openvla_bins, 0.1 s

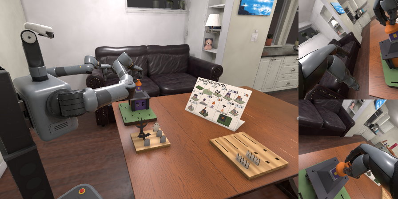R -91 -158 1306, 10 89 45, 69 -39 61, 15, tips 17 32 123, 25 63 125, 6 63 125, -14 43 56. L -323 -197 1384, 22 75 62, -64 60 -49, 96, tips 17 13 122, 29 -106 123, 6 -107 125, -18 -107 121. Base. Camera 673, 1 -91 -42

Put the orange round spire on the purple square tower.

128 129 128 128 126 127 0 128 128 128 128 128 128 128 128 128 128 128 128 128 128 128 128 128 128 255 128 128 128 128 128 128 128 128 128 128 128 128 128 128 128
